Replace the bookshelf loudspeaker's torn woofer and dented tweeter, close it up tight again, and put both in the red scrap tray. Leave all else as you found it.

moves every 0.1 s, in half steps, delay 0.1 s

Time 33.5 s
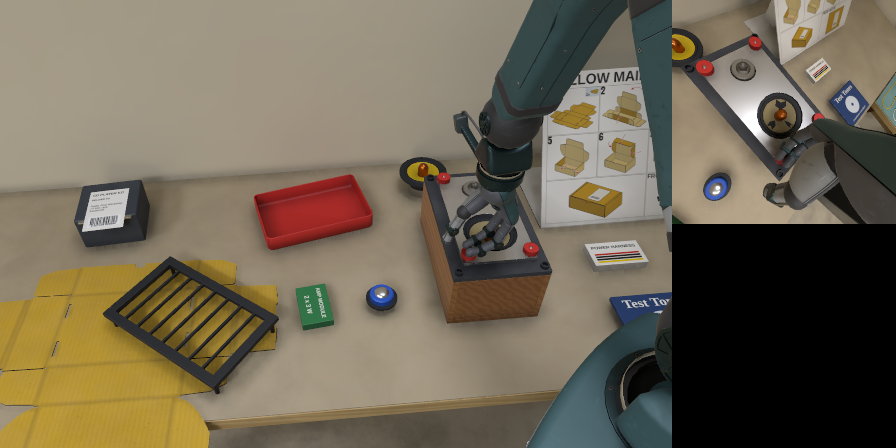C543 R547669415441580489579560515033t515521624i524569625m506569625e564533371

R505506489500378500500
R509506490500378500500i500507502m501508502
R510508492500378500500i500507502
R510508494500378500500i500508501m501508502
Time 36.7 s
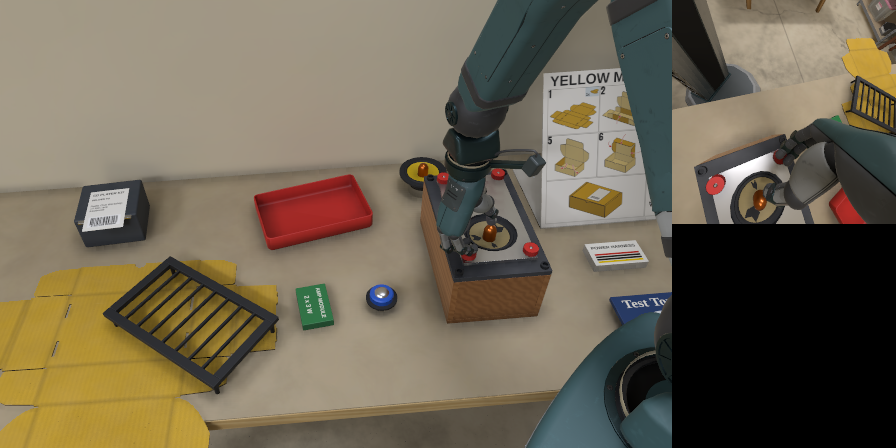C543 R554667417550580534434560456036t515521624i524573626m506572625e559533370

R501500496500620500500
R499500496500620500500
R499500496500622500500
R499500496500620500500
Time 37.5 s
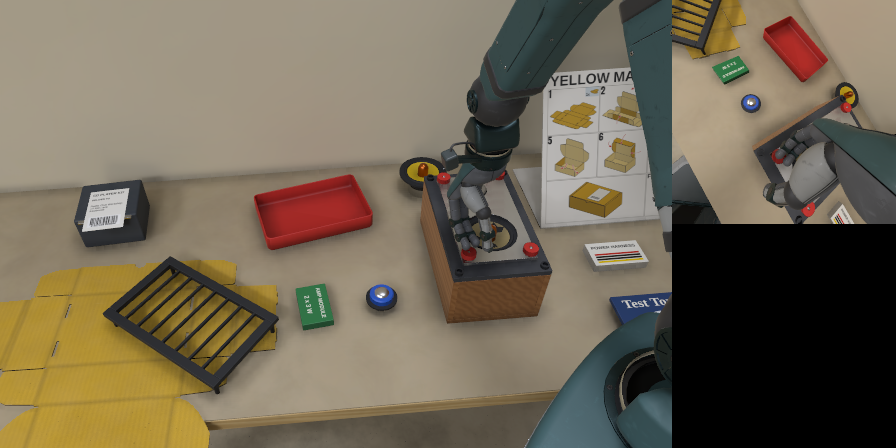C543 R552667412522580444471560574036t515521624i524573626m506572625e564535372

R496500501500620500500
R495500503500622500500
R495500503502620500500
R496500501500620500500
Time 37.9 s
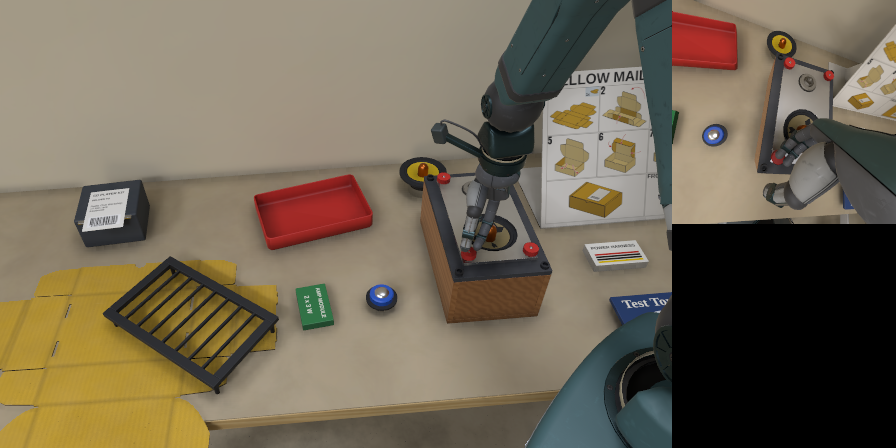C543 R549667413464580451547560564036t515521624i524573626m506572625e566533371

R497500503500622500500
R499500504500620500500
R499500504500620500500
R499500504500620500500
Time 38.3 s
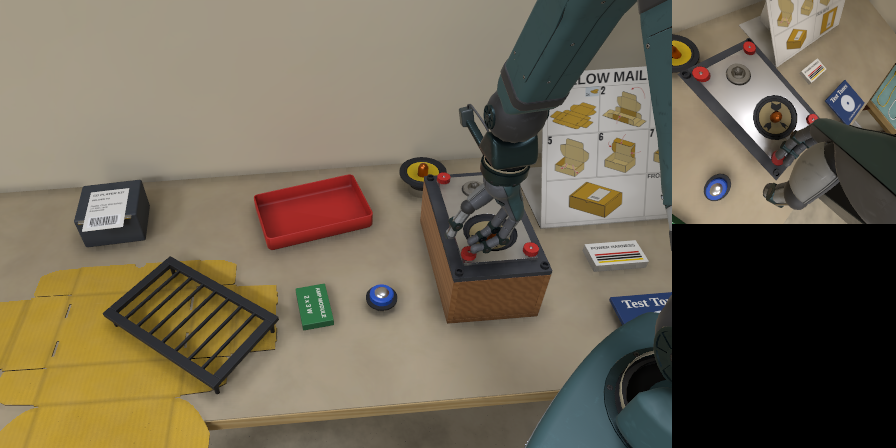C543 R548667415441580491579560512036t515521624i524572626m506572625e565531369

R501502504500622500500
R503504505500622500500
R503506505500614500500
R499514506500572500500
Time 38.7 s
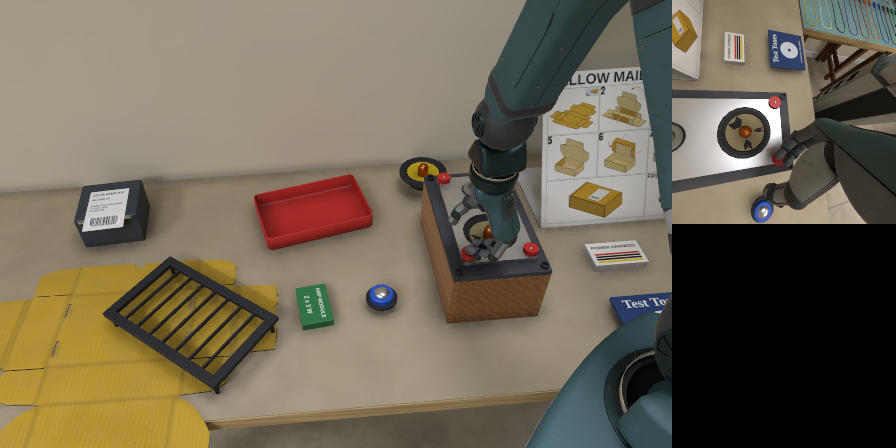C543 R549667418460580545553560440036t515521624i524572626m506572625e563530367

R496520507500518500500
R495514505500454500500
R494508500500406500500
R493508496500384500500m500503501
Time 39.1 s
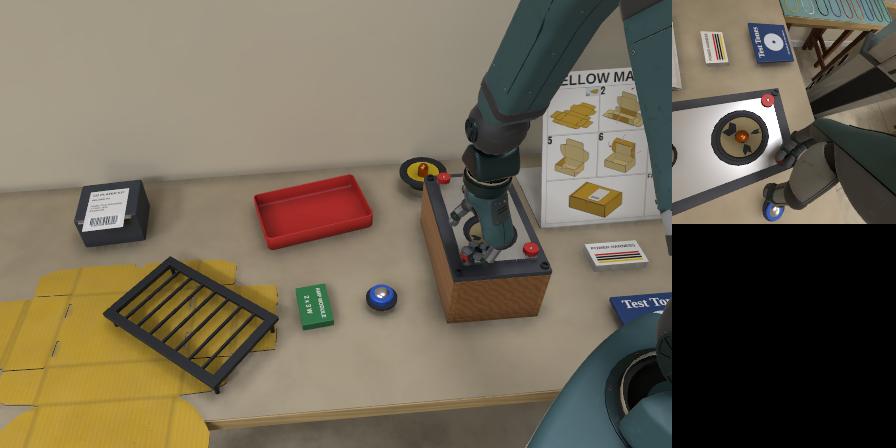C543 R548669418459580544555560442033t515521624i523569625m506570624e562532369

R494506492500378500500i501504500m500504501
R496506491500378500500i501505501m501505502
R498506491500378500500i501506501m501506502
R500506490502378500500
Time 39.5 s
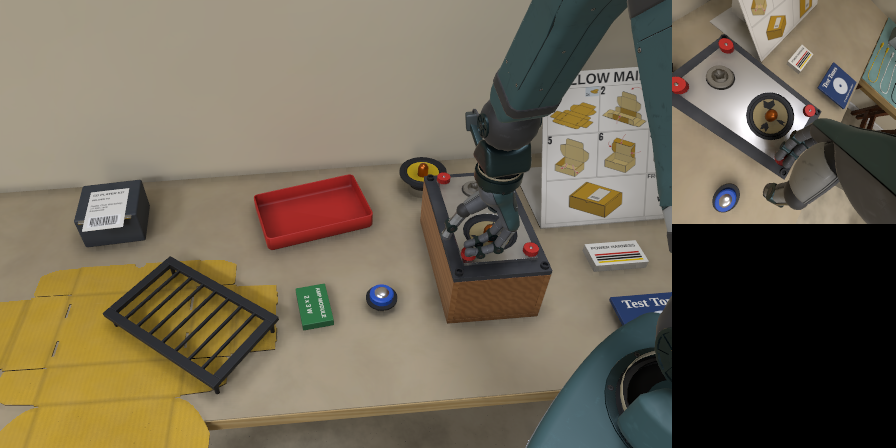C543 R547669416440580503580560495033t515521624i524569624m506569624e564533370

R502506490502380500500i500507501m500507502
R504506491500378500500
R506506491498378500500i500508501m500508502
R508508492500378500500m501508502
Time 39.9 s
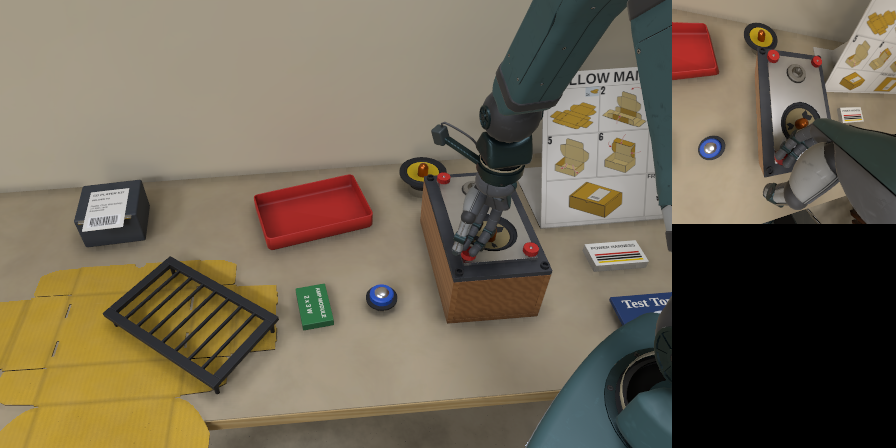C543 R548669412464580452547560565034t515521624i524570625m506570625e565534372

R510508494500378500500m501509502
R511508497498380500500i500508502
R511508499498380500500i500509502m501509502
R510508500498378500500m501510502
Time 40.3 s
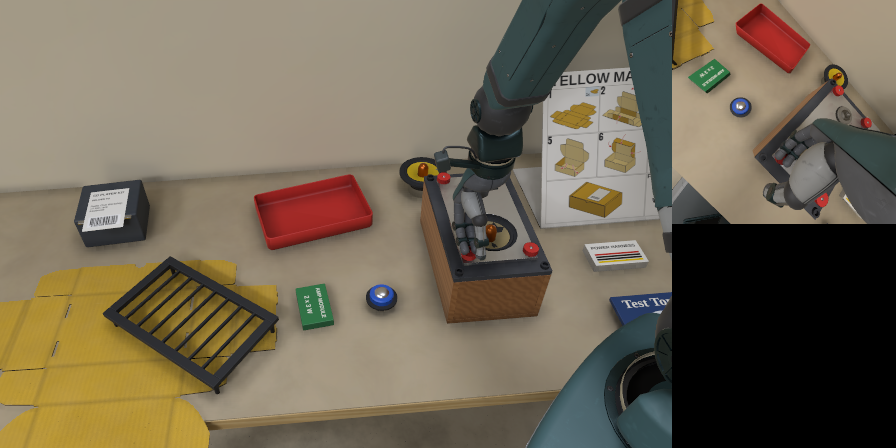C543 R551669411508580441489560579034t515521624i524570625m506570625e564535373

R512508503498378500500
R509510504498378500500i501510501
R507508506498386500500
R503498505498426500500m501509502
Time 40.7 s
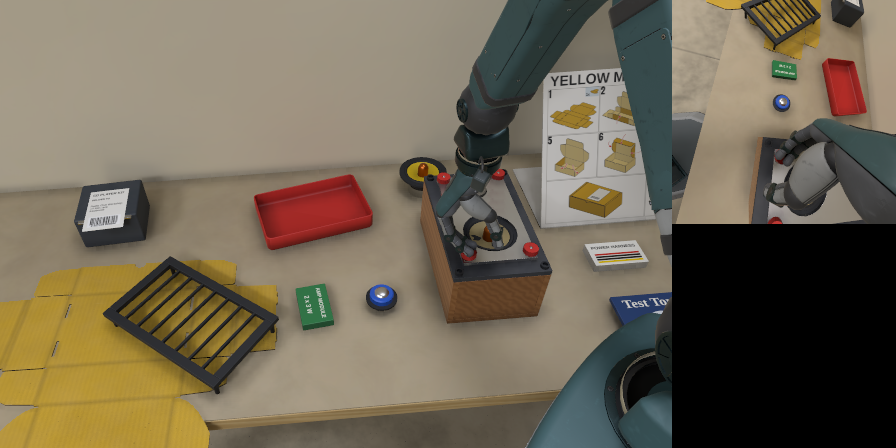C543 R555669413554580475428560535035t515521624i524571625m506572625e561536373

R497488503
R495488503498494500500i500508501
Ri500502500m499500500
R500498500i500494499m499494499
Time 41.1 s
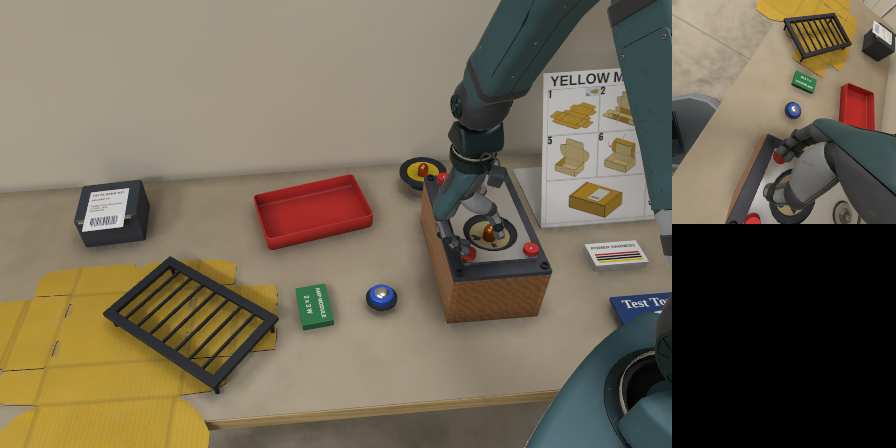C543 R554667415559580487422560518044t515521624i524580627m507580627e560535372

Ri500492499m499493499
hold
Rm500497499
hold
hold
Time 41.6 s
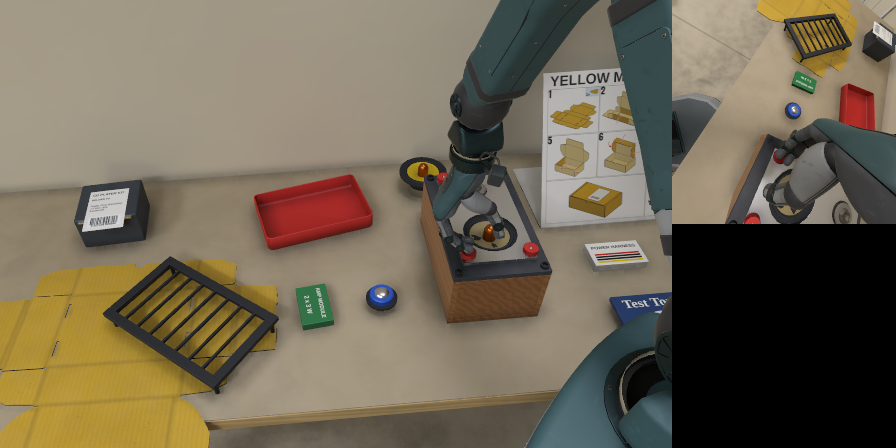C543 R555667415559580487422560518037t515521624i524573626m506572625e560535372

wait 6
R500502500515530506500
R499504498532562514500
R499506498540578522500
R498508500542582529500
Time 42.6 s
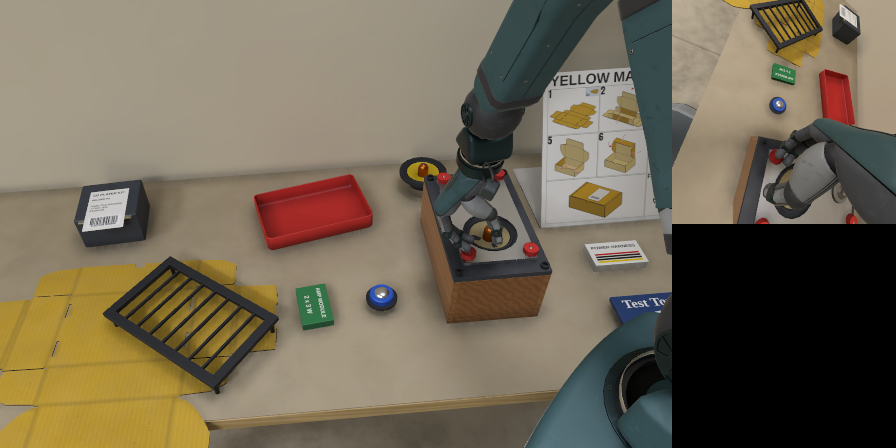C543 R554668414549586483428550548037t515521624i524573626m506572625e562532369

R496512501542582537500
R494512500539578543500
R496510501533566541500
R498510501528552538500
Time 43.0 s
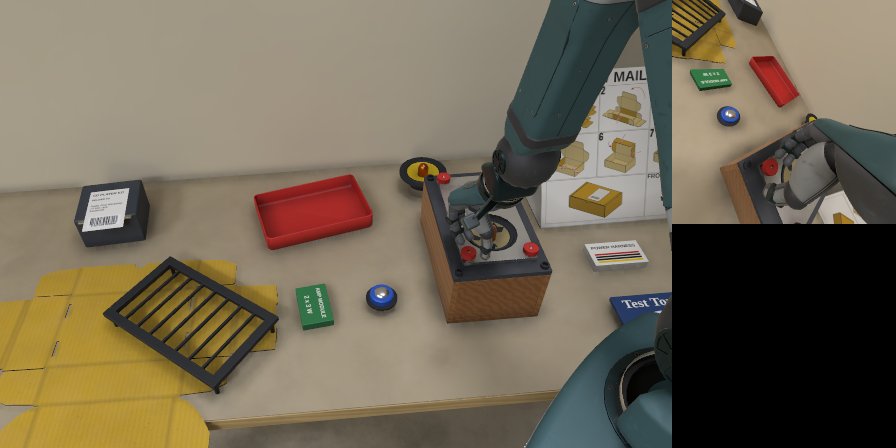C543 R552670415515599491463514592037t515521624i524573626m506572625e564530367

R498514501517530523500
R498520501
R500520502
R500516500t500505500i500493500m500494500
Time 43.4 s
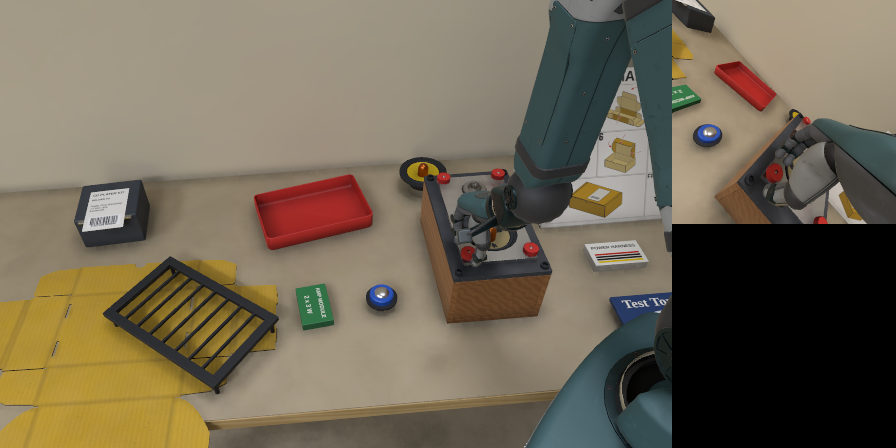C543 R551674415500600500479500598037t515521624i524573626m506572625e564534372

R500508500500500500500t500511500i500487500m500488500
Rt500511500m500488500
Rt500506500m500495500
Rt500500499i499498500
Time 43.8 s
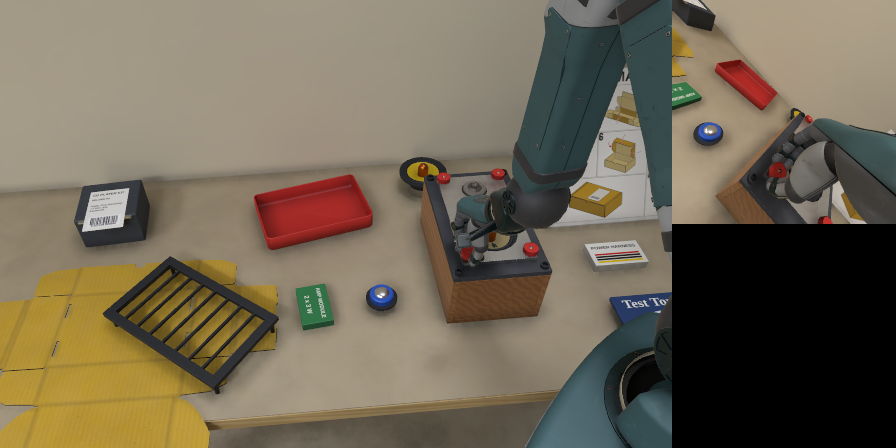C543 R551675415500600500479500598018t515529625i524562626m506562626e564536374

Rt501504499i499497499m500499499
Rt501508497i499495498m500497498
Rt501510498i499494498m500496498
Rt501506499i499496499m500498499
hold
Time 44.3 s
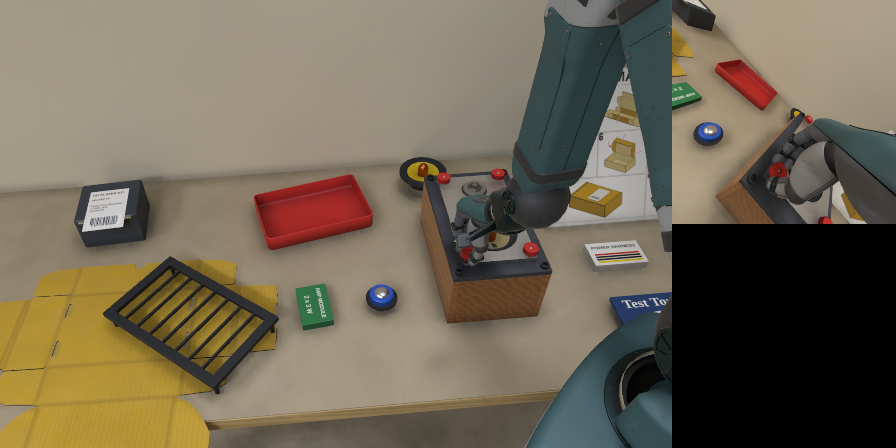C543 R551675415500600500479500598016t515530624i524561626m506562625e564536374

hold
R500494500t500506498
R500488500
hold
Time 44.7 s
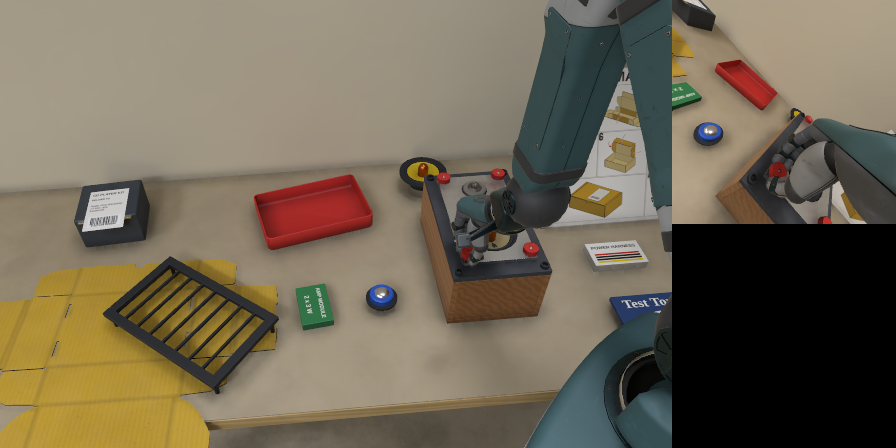C543 R551675415500600500479500598017t515530624i524562626m506562625e564535373

R500496500m500497499
Ri499495498
Rt500507498
R500498500
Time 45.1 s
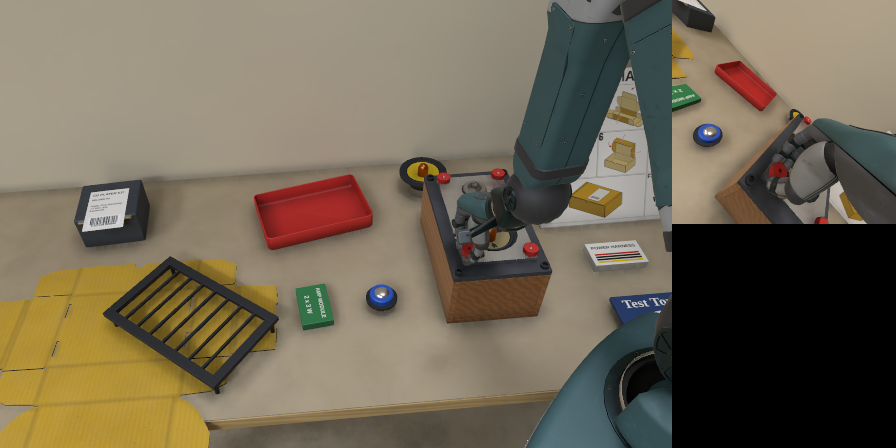C543 R551674415500600500479500598017t515530624i524561626m507562625e564534372

R500486500
R497474497500498500500t501508498
R479470486500492500500
R455476472500486500500
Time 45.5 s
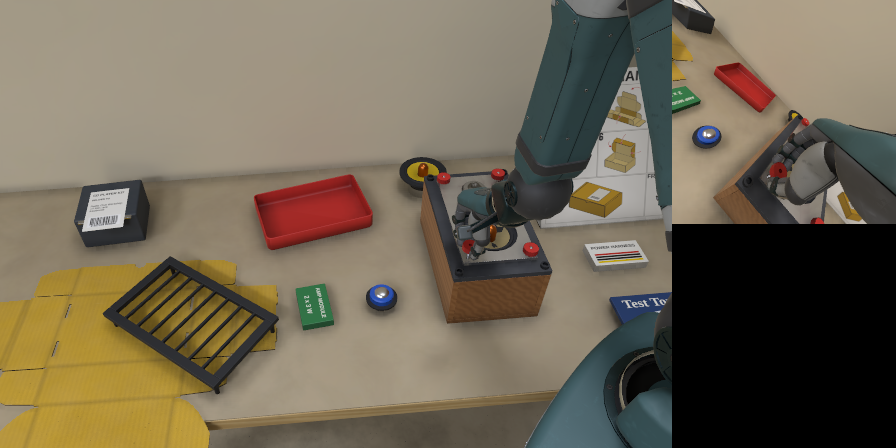C543 R551671415500600500479500598017t515530624i524561625m507562625e564532370

R435490455500480500500
R423506444500474500500
R428532443500476500500t501509498
R442560451500480502500
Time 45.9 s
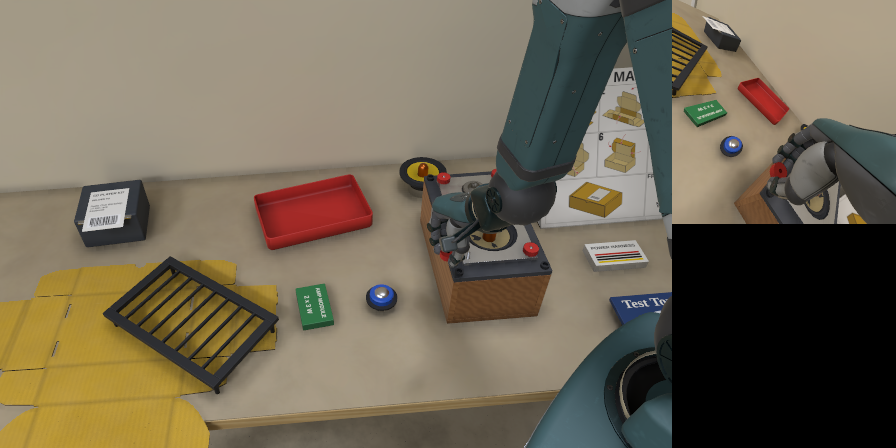C543 R538668407500600500465500594017t515530624i524561625m507562625e558529364

R461584468500486500500
R478598482
R490604491500498502500
R497602495
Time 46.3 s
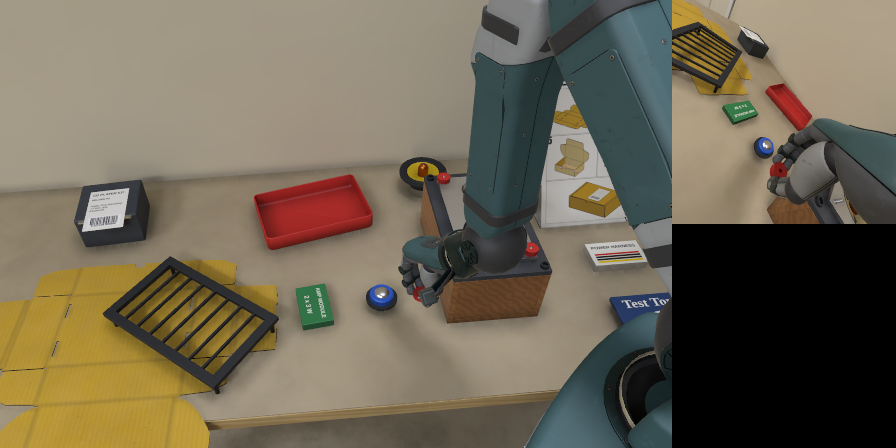C543 R530682400501600500455500589016t515530624i524561625m507562625e546544376

R498592500500500500500
R500576500
R500552498
R500530498
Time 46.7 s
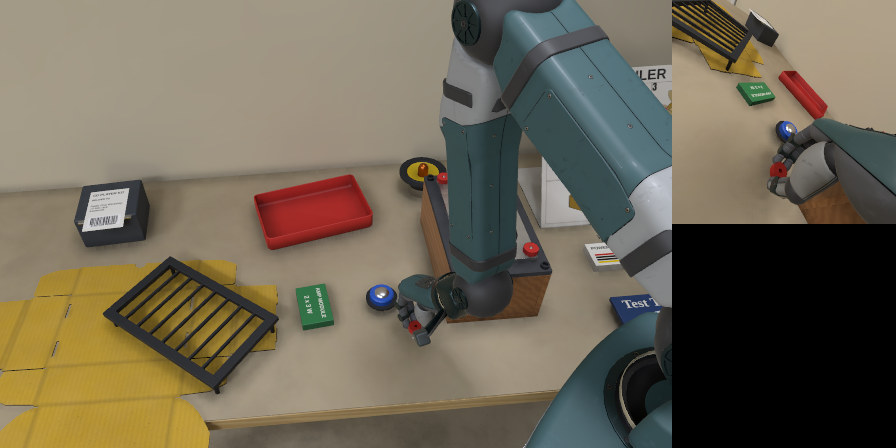C543 R529705399500600500455500589016t515530624i524561625m507562625e540565386

R500512500
hold
hold
R502504500t501504499i500498499m500498499
Rt500501500i500500501m500499500
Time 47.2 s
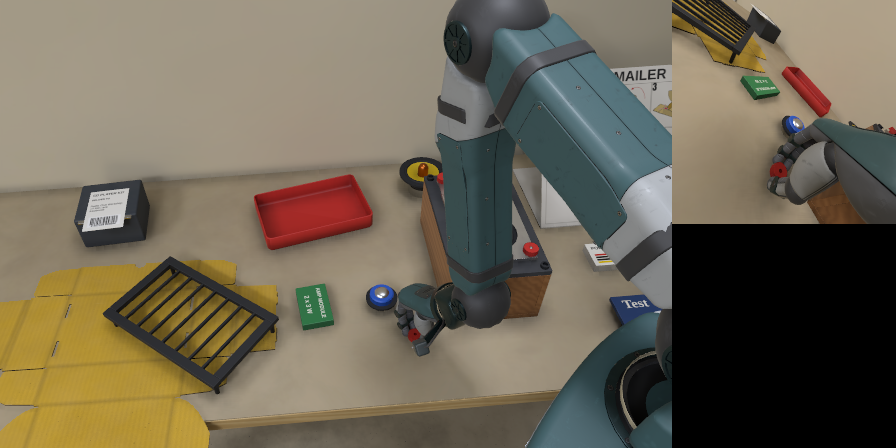C543 R529708399500600500455500589016t515530624i524561625m507562625e539569388

Rt500498500i500502500m500502500
R500504500t500495500i500505500m500504500
Rm500505500
Rt500496500i500504500
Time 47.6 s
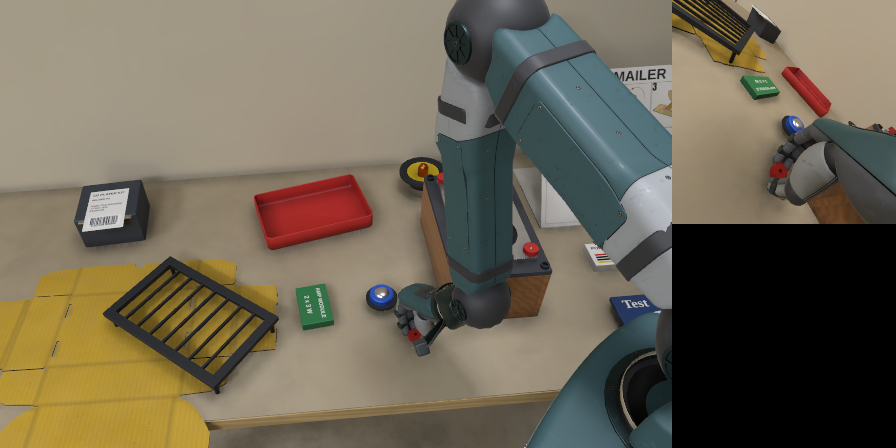C543 R529708399500600500455500589019t515529624i524562625m507564625e539569388

Rt500496500i500504500m500503500
Rt500495501i500504501
R502494500
R502480500t500495501i500503501m500502501
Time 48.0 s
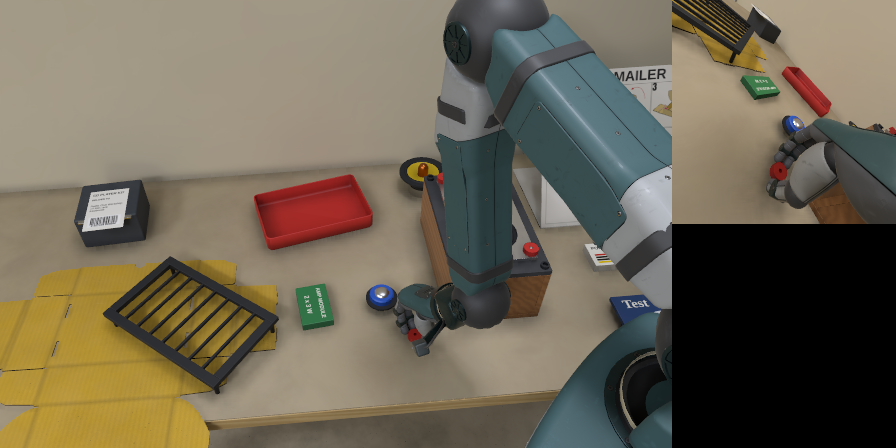C543 R529708399500600500455500589024t514527623i524565624m506567624e539569388

R500460500t500499500i500502500
R500438500t501501500i500501500
R500420500t501498500i500504500m500504500
R500404500
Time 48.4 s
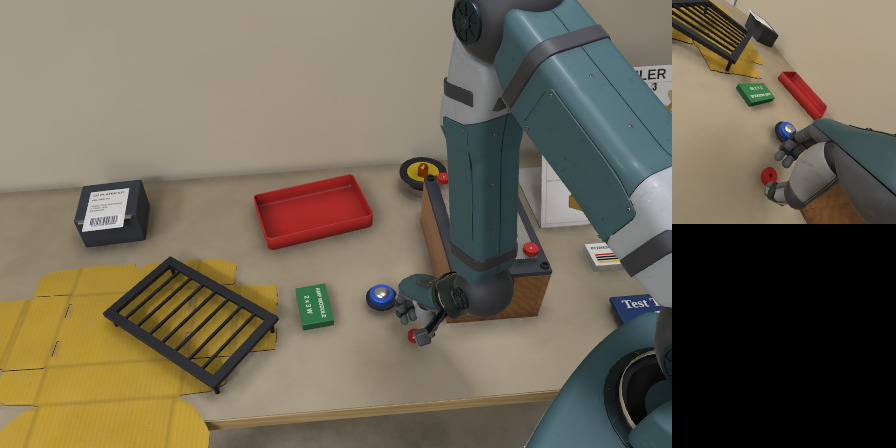C543 R530700399500600500455500589030t514523624i524569625m507569625e541560385

R502394500498502501500
R503392503497508503500
R511400507489524510500
R521414514479548519500
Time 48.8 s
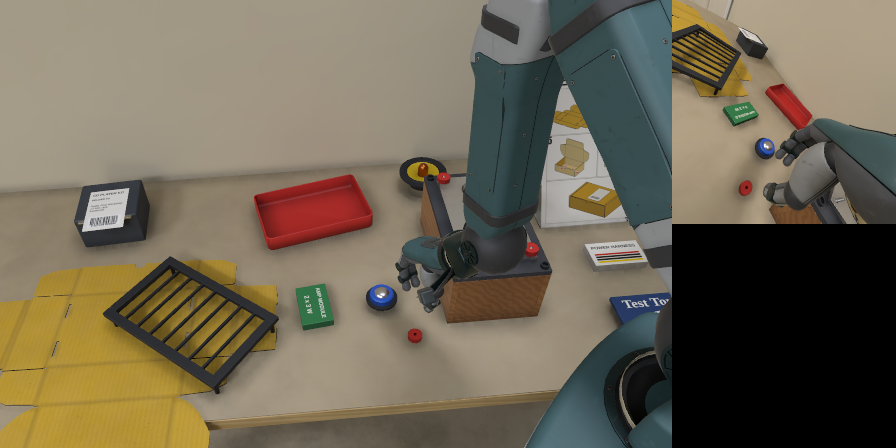C543 R530679399499600499457500590036t515521624i524572625m507572625e549538371

R530436522469570527500
R539466526465588535500
R544486530464598536500
R548494530465602535500
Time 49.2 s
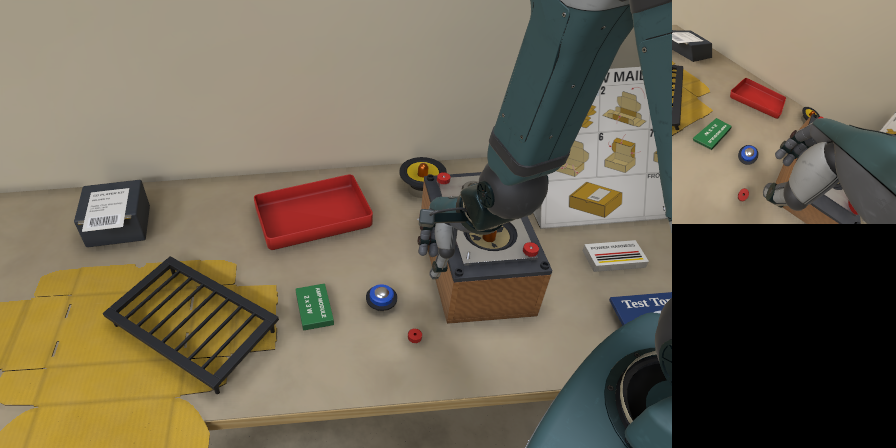C543 R535665402475596485503516599036t515521624i524572625m507572625e559526359

R550494531467602533500
R554496530469604532500
R557496529472606528500
R559496527473606526500
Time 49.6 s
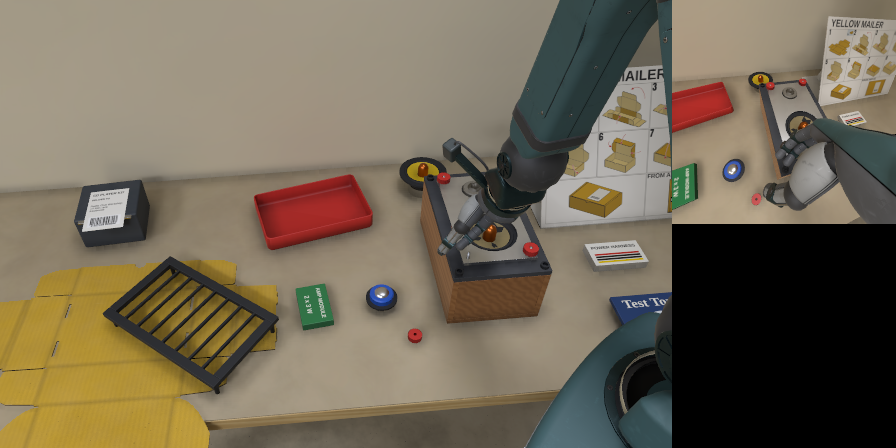C543 R543663409443582496561546565036t515521624i524572625m507572625e565525360

R561496528474608522500
R562498526474608520500
R565500522475608517500
R565500520476610513500
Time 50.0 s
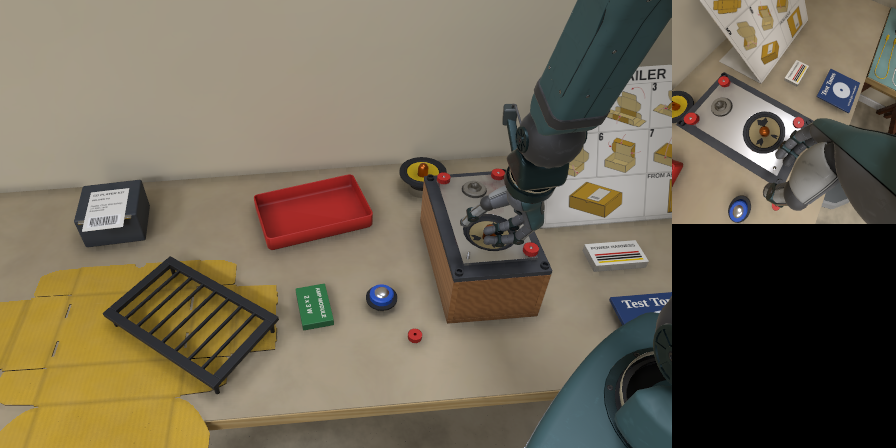C543 R555662415439573530576565496036t515521624i524572625m507572625e569525361

R566502518477608511500
R565506514478606507500
R553514511483586504500
R533526506489556501500
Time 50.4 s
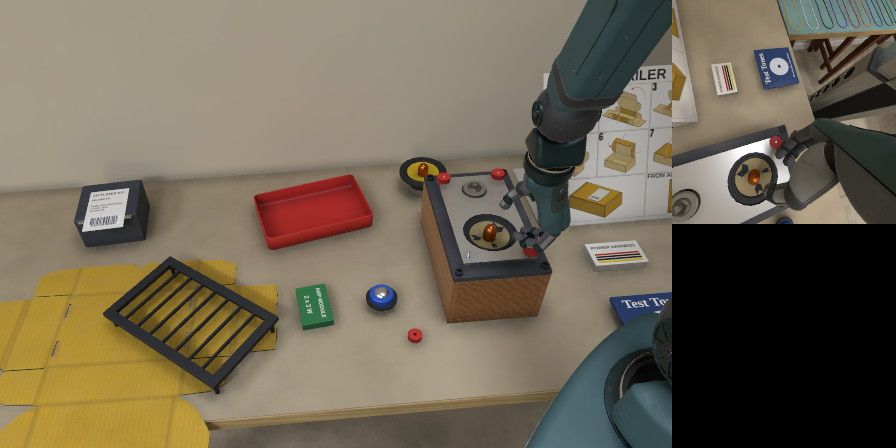C543 R570662420469577556541564435036t515521624i524572625m507572625e573527364

R516526504496530501500
R506514501498512500500
hold
hold
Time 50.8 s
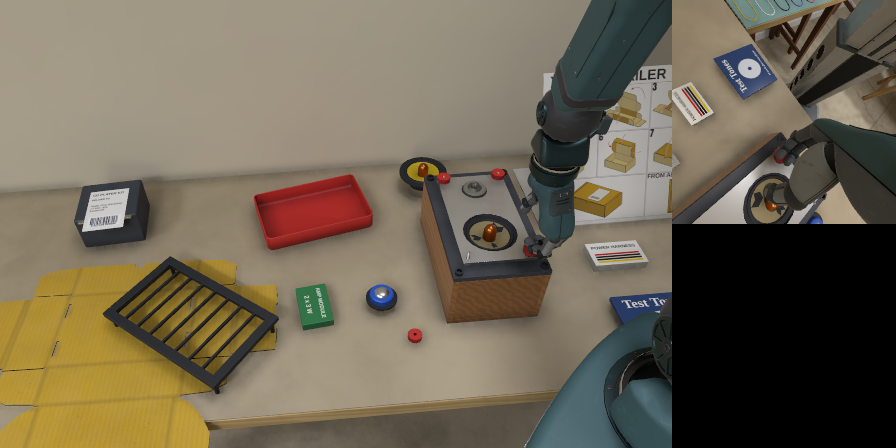C543 R575667421485580558520560423036t515521624i524572625m507572625e575530369

hold
R498500500
hold
hold
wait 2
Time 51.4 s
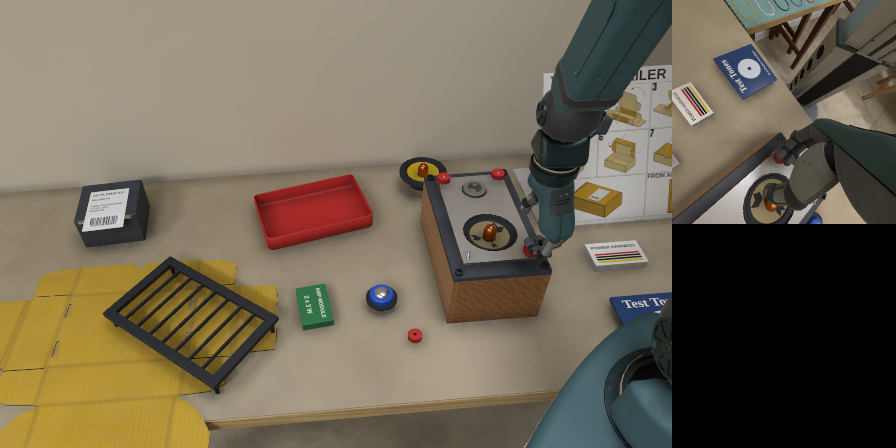C543 R575667421485580558520560423036t515521624i524572625m507572625e575530369

R500506498500498500500
R502514499
R501522504
R498526510500492500500
R493520504500450500500
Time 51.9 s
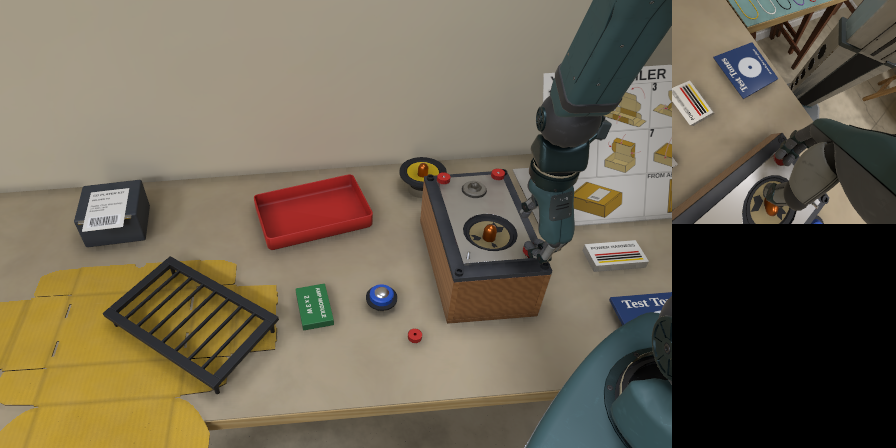C543 R575669421484580558521560423035t515521624i524571625m507572625e575532371

R488516505502406500500
R487514503502384500500i500505501m500505502
R485512501502378500500i500507502m500507503
R484512496502378500500i500508502m500508503
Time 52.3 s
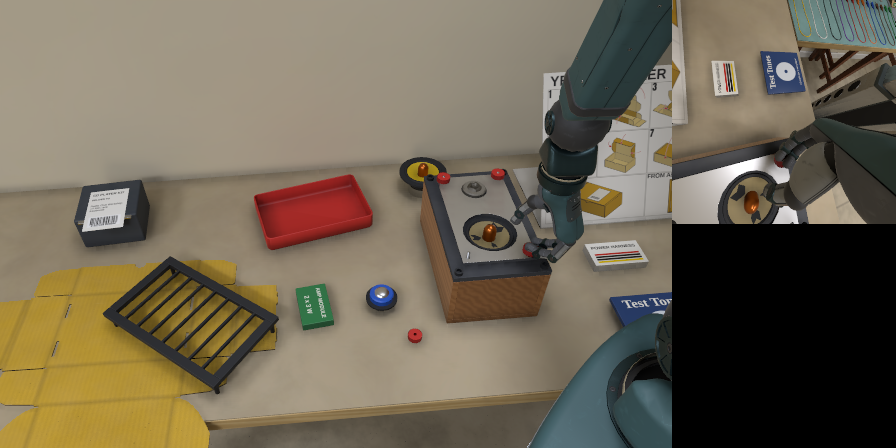C543 R574670420455580540559560446032t515521624i524568624m506568623e577533372

R487512493502378500500i500508502m500508503
R488514489500376500500i500508502m500509503
R491514485500378500500i501509502
R496516484500378500500i501509502m501509503
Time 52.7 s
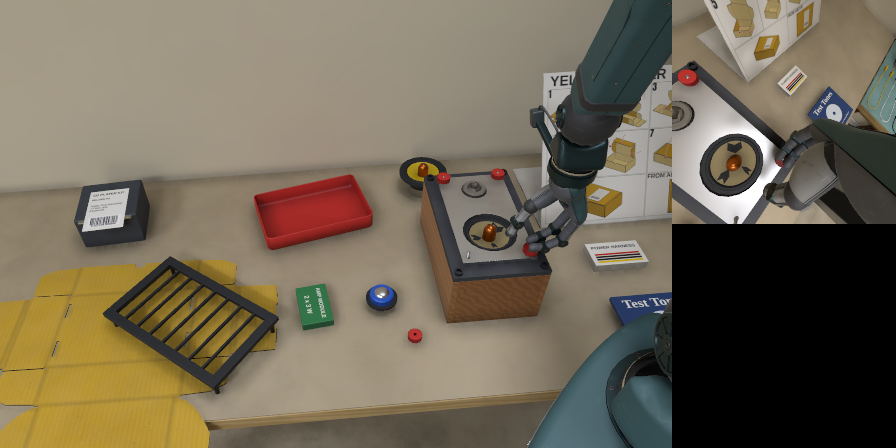C543 R573670417441580490579560513033t515521624i523570625m506569624e579533372

R500516484498378500500i501509502m501510503
R502516484498378500500i501510502m501511503
R504516484498378500500i501511502
R508514485496378499500i501512502m501512503
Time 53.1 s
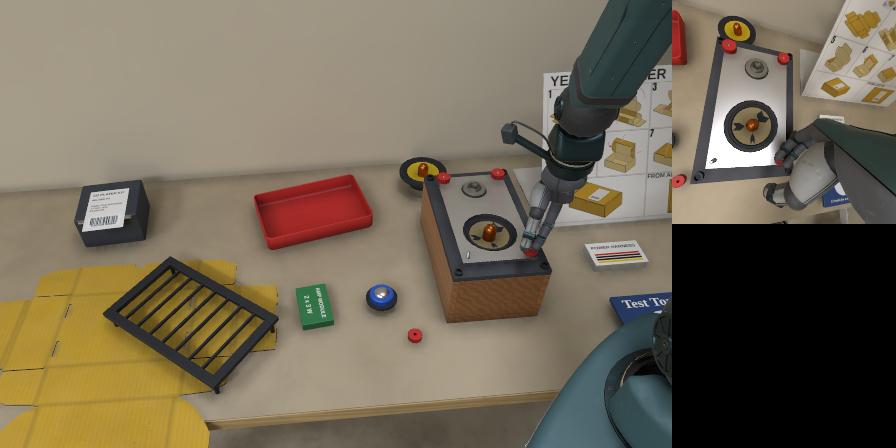C543 R574670414470581449540559570033t515521624i524569625m506569624e579535374

R511514488496378499500m500513503
R512514493496378499500i501512501
R514514495496378499500i501513501m500513503
R513514499494380499500
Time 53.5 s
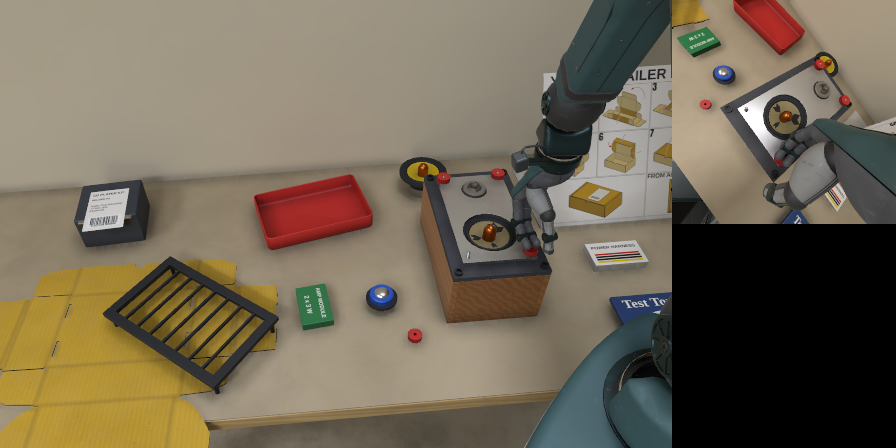C543 R577670414516581444479559578034t515521624i524570625m507571625e577536375

R514514503494380499500i500512502
R511514505496378499500i500512502
R510514509498378500500
R508514510496378499500m499511503
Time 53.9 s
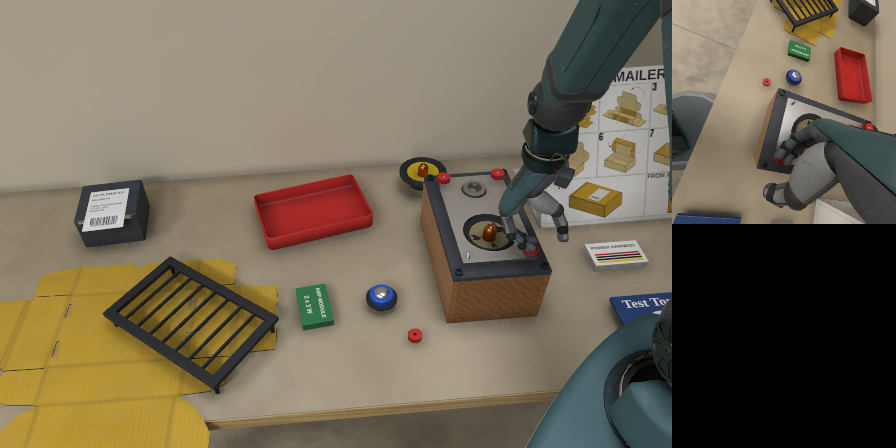C543 R580669416558580483424560524037t515521624i524572625m507573625e574535374

R505514512496380499500
R501514511498380500500
R500514510500380500500
R496514509500378500500m500510502
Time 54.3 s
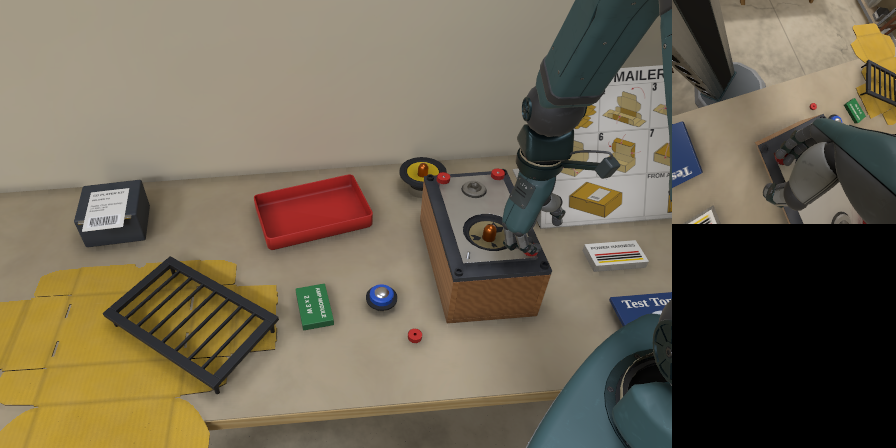C543 R580669419550580534434560456037t515521624i523573626m506573626e573534373

R494512507498386500500
R496500501498428500500i502511501m501510502
R497490495500480500500i502510501m501509502
R500490492500544500500
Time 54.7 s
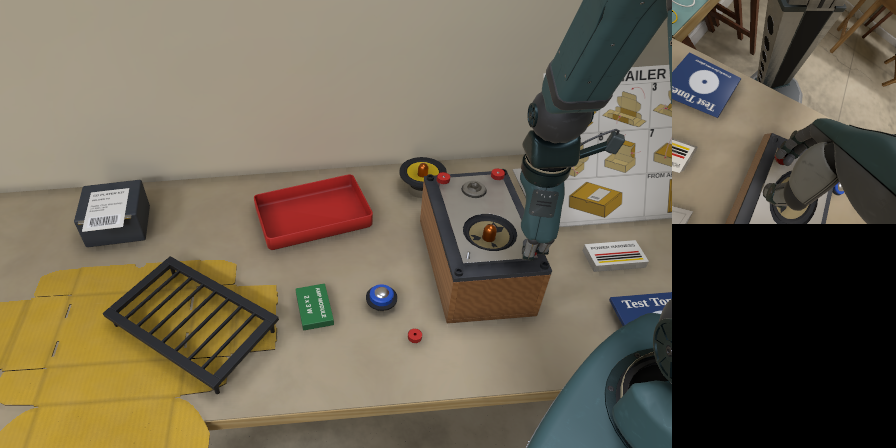C543 R578668421514580558482560422039t515521624i523575626m506575626e574532371

R502496492500594500500i501504499m500502500
R502500499500616500500i500499499m500494498
R502500499500620500500i499492499m500492498
R503500497500620500500i499491499m500493498
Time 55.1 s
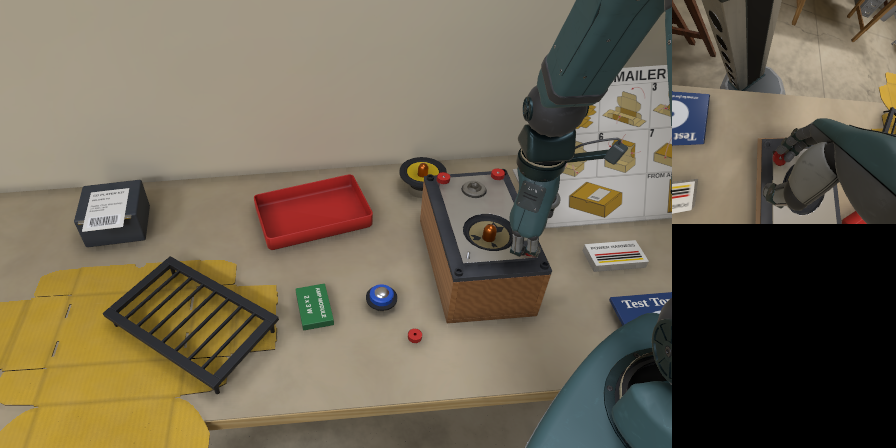C543 R579667420542580542444560443045t515521624i525581626m507580627e573532371

R501500494500622500500
R501500496500622500500
R501502496500620500500i500499500m500499500
R499500496500620500500
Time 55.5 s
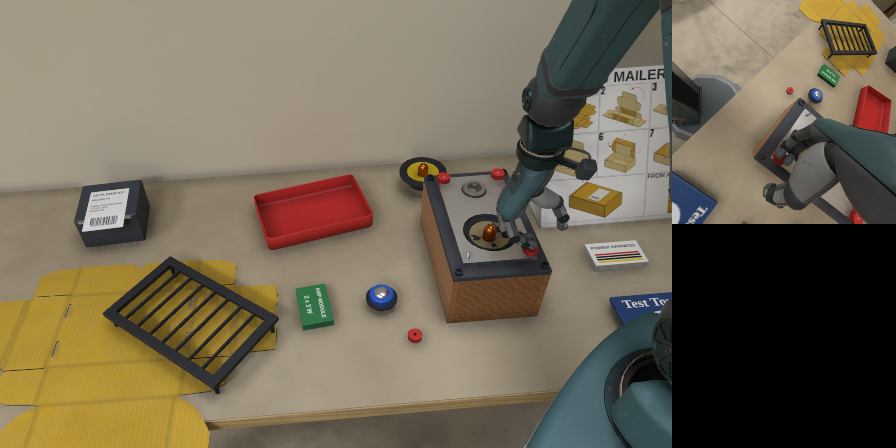C543 R580667417560580500420560500037t515521624i524573625m507573625e574534373

R497500495500620500500
R497500497500620500500
R497500497500620500500
R496500499502622500500
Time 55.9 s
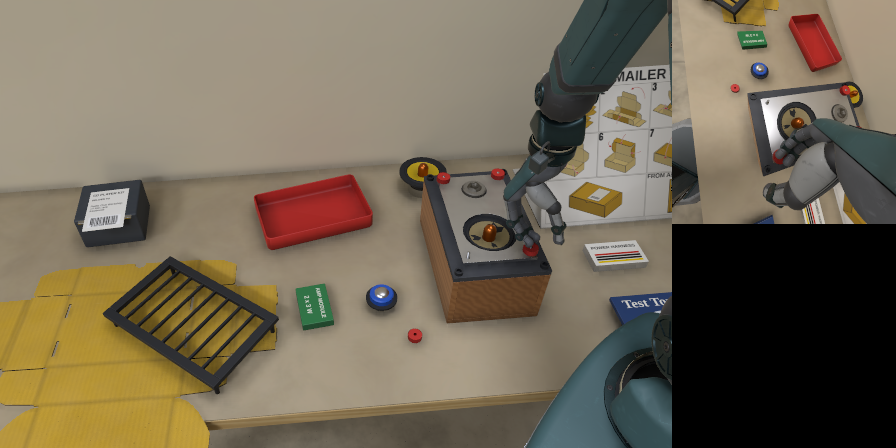C543 R578667414533580449457561567036t515521624i524572625m507572625e576535374

R496500499502620500500
R496500501500620500500
R496500501500612500500
R498500501500572500500
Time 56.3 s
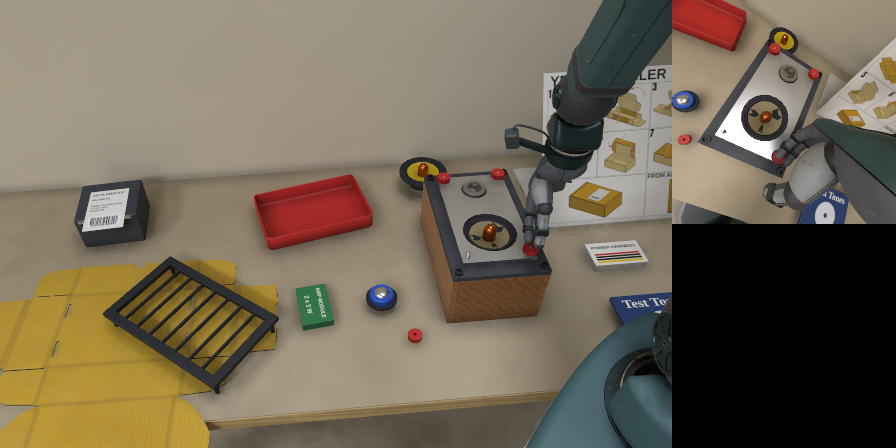C543 R575667414481580443525560576036t515521624i524572625m507572625e579534373

hold
R498502500500504500500
hold
hold
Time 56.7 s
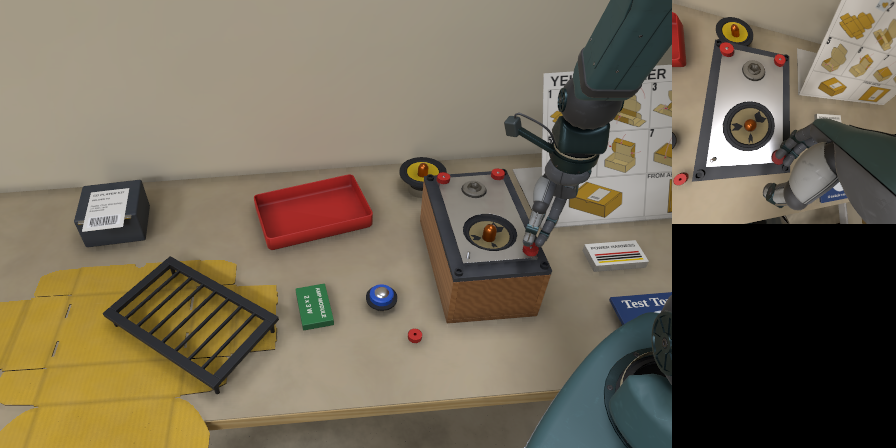C543 R574667414464580452548560564036t515521624i524572625m507572625e579533372

R500500502500548500500
R497500503500598500500
R499498504500618500500
R500500502500620500500
